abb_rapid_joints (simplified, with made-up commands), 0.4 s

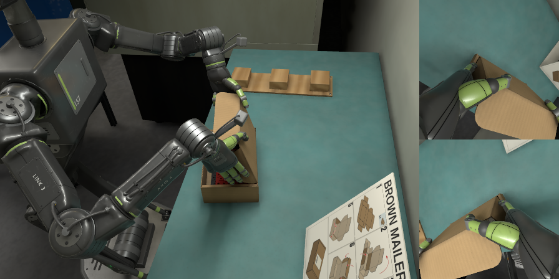R joints 60 44 -53 99 86 -78 109, 502 -100 1041, -16 89 -43, 47 -31 -82, 78, tips 75 57 98, 28 145 93, 4 155 101, -17 146 96, -24 37 54. L joints 53 30 -43 103 69 -86 125, 497 24 1042, -6 -91 -42, -43 -35 83, 75, tips 75 -59 98, 18 -145 94, 2 -154 102, -17 -145 98, -24 -37 54. Torso joints 475. Base. Camera 614 -738 1690, -16 70 -69, 99 12 -11
T_ROB_R: MoveAbsJ [60.1,44.1,-52.6,98.7,86.1,-78.3,109.3], v10, fine, tool0;
T_ROB_R: g_MoveTo 77.9;
T_ROB_R: Set_thumb [74.8,57.1,97.7];
T_ROB_R: Set_index [28.0,145.4,93.5];
T_ROB_R: Set_middle [3.5,154.6,100.7];
T_ROB_R: Set_ring [-17.5,146.1,96.4];
T_ROB_R: Set_little [-23.6,37.1,54.3];
T_ROB_L: MoveAbsJ [52.8,29.6,-43.3,103.2,69.0,-86.4,124.6], v10, fine, tool0;
T_ROB_L: g_MoveTo 75.1;
T_ROB_L: Set_thumb [74.5,-59.5,97.9];
T_ROB_L: Set_index [17.7,-145.2,93.7];
T_ROB_L: Set_middle [1.8,-154.1,101.5];
T_ROB_L: Set_ring [-17.3,-144.7,98.2];
T_ROB_L: Set_little [-23.6,-37.1,54.3];
Set_torso [475.3];
Set_base [0.0,0.0,0.0];

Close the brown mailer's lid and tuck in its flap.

T_ROB_R: MoveAbsJ [51.8,50.5,-52.0,110.4,76.8,-66.2,106.1], v150, fine, tool0;
T_ROB_R: g_MoveTo 90.1;
T_ROB_R: Set_thumb [81.0,38.0,100.0];
T_ROB_R: Set_index [25.3,137.5,103.6];
T_ROB_R: Set_middle [3.9,153.2,102.1];
T_ROB_R: Set_ring [-17.4,146.4,96.4];
T_ROB_R: Set_little [-23.0,37.0,54.4];
T_ROB_L: MoveAbsJ [45.3,34.2,-45.3,114.7,57.3,-77.9,122.0], v150, fine, tool0;
T_ROB_L: g_MoveTo 83.3;
T_ROB_L: Set_thumb [80.4,-48.4,99.7];
T_ROB_L: Set_index [30.4,-138.2,102.4];
T_ROB_L: Set_middle [4.9,-158.5,95.5];
T_ROB_L: Set_ring [-18.1,-147.6,94.0];
T_ROB_L: Set_little [-22.9,-37.5,54.4];
Set_base [0.2,0.0,0.0];
